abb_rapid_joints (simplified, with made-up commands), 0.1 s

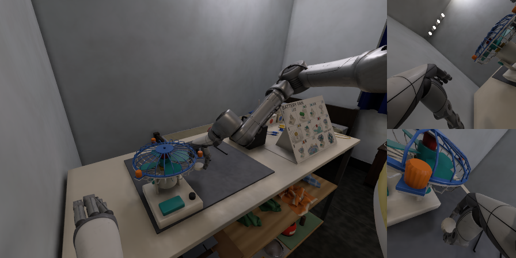R joints 64 58 -98 116 20 -53 93, 604 -171 75, 0 0 -100, 98 21 0, 23, tips 14 24 134, 17 77 135, 7 47 72, -11 44 64. L joints -15 18 -15 125 -14 -17 15, 544 256 156, 81 -3 -59, -56 29 -78, 104, tips 9 10 133, 25 -112 135, 7 -113 135, -11 -113 131. Torso joints 762. Base. Camera 210 315 507, 60 -69 -39, -76 -65 -1
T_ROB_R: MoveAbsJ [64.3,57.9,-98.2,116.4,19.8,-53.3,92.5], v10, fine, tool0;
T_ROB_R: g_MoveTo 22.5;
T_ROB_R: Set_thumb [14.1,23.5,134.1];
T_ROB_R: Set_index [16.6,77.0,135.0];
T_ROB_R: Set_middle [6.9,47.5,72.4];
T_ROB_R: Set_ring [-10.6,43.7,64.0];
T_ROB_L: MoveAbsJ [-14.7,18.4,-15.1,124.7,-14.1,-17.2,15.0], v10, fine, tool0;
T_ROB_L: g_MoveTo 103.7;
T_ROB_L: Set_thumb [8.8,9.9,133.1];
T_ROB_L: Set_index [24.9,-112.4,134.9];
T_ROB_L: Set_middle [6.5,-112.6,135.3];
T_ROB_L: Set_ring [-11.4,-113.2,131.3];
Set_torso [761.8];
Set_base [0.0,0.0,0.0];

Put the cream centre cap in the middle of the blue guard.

T_ROB_R: MoveAbsJ [69.3,61.9,-97.4,121.8,26.0,-55.0,90.3], v300, fine, tool0;
T_ROB_R: g_MoveTo 7.5;
T_ROB_R: Set_thumb [15.3,43.7,129.9];
T_ROB_R: Set_index [19.0,57.3,130.1];
T_ROB_R: Set_middle [6.9,47.5,69.4];
T_ROB_R: Set_ring [-10.6,44.6,62.0];
T_ROB_L: MoveAbsJ [-14.8,18.4,-15.0,124.6,-14.1,-17.0,15.0], v10, fine, tool0;
T_ROB_L: Set_middle [6.5,-112.5,135.3];
Set_torso [763.2];
